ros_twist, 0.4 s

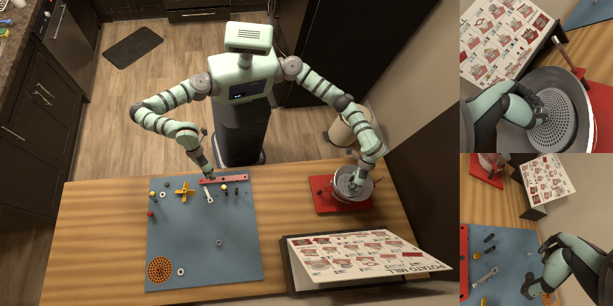R 508 -294 286, 3 -14 -99, 91 42 -3, 28, tips 13 12 90, 13 67 92, 5 36 62. L 673 329 144, -2 -1 -100, -90 43 1, 12, tips 12 -25 104, 18 -49 105, 4 -51 105. Base. Camera 870 -276 1207, -42 10 -90, 25 97 -1

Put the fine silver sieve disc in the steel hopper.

right_twist: {linear: {x: 0.000, y: 0.000, z: 0.000}, angular: {x: 0.00, y: 0.00, z: 0.00}}
right_gripper: {position: 0.028}
right_thumb: {thumb_x: 0.000, thumb_y: 0.000, thumb_z: 0.000}
right_index: {index_x: 0.000, index_y: 0.000, index_z: 0.000}
right_middle: {middle_x: 0.000, middle_y: 0.000, middle_z: 0.000}
left_twist: {linear: {x: 0.001, y: 0.004, z: -0.033}, angular: {x: 0.00, y: -0.08, z: 0.00}}
left_gripper: {position: 0.000}
left_thumb: {thumb_x: 0.000, thumb_y: 0.000, thumb_z: 0.000}
left_index: {index_x: 0.000, index_y: 0.000, index_z: 0.000}
left_middle: {middle_x: 0.000, middle_y: 0.000, middle_z: 0.000}
cmd_vel: {linear: {x: 0.000, y: 0.000}, angular: {z: 0.000}}
